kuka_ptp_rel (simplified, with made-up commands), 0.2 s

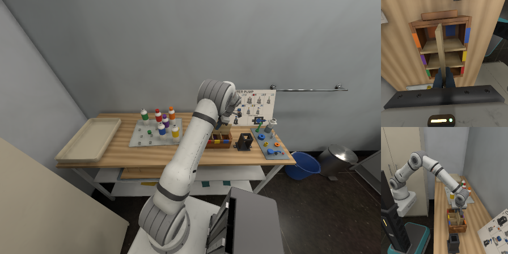R joints 104 45 80 16 66 50, -28 -593 149, 28 10 -96, -32 95 1, 5. Torso joints 534. Base. Head -72 43. Camera -51 71 751, 22 -70 -68, -95 -31 0

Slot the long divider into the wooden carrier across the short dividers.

PTP_REL {A1 -0.51, A2 -0.39, A3 0.79, A4 -0.99, A5 -1.24, A6 0.80}
GRIP(0.5)
